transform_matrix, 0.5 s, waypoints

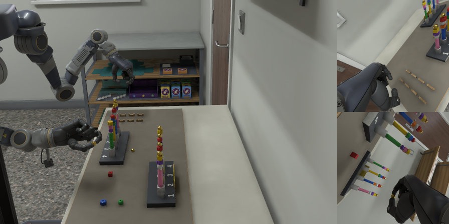R 398 -250 926, 79 -61 -3, 60 77 20, 2, tips 18 34 106, 18 57 108, 7 43 68, -10 42 60, -21 40 55. L 420 323 920, 0 0 -100, -93 37 0, 14, tips 17 -27 107, 17 -67 107, 7 -43 74, -10 -40 66, -22 -39 60. Base. Camera 631 -1271 1462, -1 92 -39, 100 0 -3
right matrix: 0.100 0.604 0.791 0.398 0.174 0.772 -0.611 -0.250 -0.980 0.198 -0.028 0.926; gripper: 0.002; thumb: 0.018 0.034 0.106; index: 0.018 0.057 0.108; middle: 0.007 0.043 0.068; ring: -0.010 0.042 0.060; little: -0.021 0.040 0.055
left matrix: -0.368 -0.930 -0.003 0.420 -0.930 0.368 0.000 0.323 0.001 0.003 -1.000 0.920; gripper: 0.014; thumb: 0.017 -0.027 0.107; index: 0.017 -0.067 0.107; middle: 0.007 -0.043 0.074; ring: -0.010 -0.040 0.066; little: -0.022 -0.039 0.060
base: 0.000 0.000 0.000

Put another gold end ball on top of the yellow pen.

right matrix: 0.342 0.530 0.776 0.400 -0.092 0.840 -0.534 -0.230 -0.935 0.112 0.337 0.948; gripper: 0.000; thumb: 0.018 0.035 0.105; index: 0.019 0.054 0.106; middle: 0.007 0.044 0.066; little: -0.021 0.040 0.054
left matrix: -0.369 -0.930 -0.003 0.420 -0.930 0.369 0.001 0.323 0.001 0.003 -1.000 0.920; little: -0.021 -0.039 0.060
